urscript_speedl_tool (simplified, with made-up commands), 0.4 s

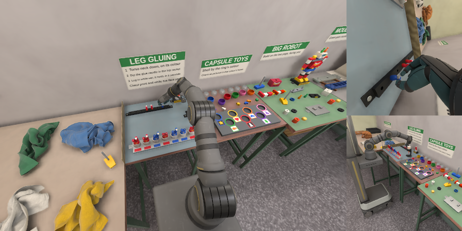R -72 594 639, -19 88 43, -91 0 -42, 6, tips 13 26 103, 14 53 104, 5 36 62. Base. Head -15 48. Camera 1442, 0 74 67, 100 0 0

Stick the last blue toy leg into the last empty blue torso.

speedl(in_tool([0.002, 0.001, 0.004, 0.00, 0.00, 0.00]), a=5)
rq_move(213)
set_thumb([0.000, 0.000, 0.000])
set_index([0.000, 0.000, 0.000])
set_middle([0.000, 0.000, 0.000])
set_base([0.000, 0.000, 0.000])
set_head([0.00, 0.00])
